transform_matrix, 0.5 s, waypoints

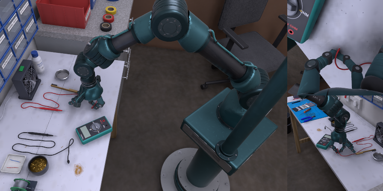R 451 454 769, -8 -4 -100, 89 44 -9, 42, tips 0 -4 142, 35 103 128, 12 103 129, -12 9 146, -35 103 128. Camera -127 763 1654, 43 -46 -77, -64 -76 9
matrix: -0.445 0.892 -0.081 0.451 0.895 0.444 -0.040 0.454 0.001 -0.090 -0.996 0.769; gripper: 0.042; thumb: 0.000 -0.004 0.142; index: 0.035 0.103 0.128; middle: 0.012 0.103 0.129; ring: -0.012 0.009 0.146; little: -0.035 0.103 0.128

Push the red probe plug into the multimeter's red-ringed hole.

matrix: -0.445 0.892 -0.080 0.451 0.895 0.444 -0.039 0.454 0.001 -0.089 -0.996 0.768; gripper: 0.026; thumb: 0.000 0.004 0.137; index: 0.035 0.105 0.127; middle: 0.012 0.105 0.126; ring: -0.012 -0.005 0.141; little: -0.035 0.102 0.129
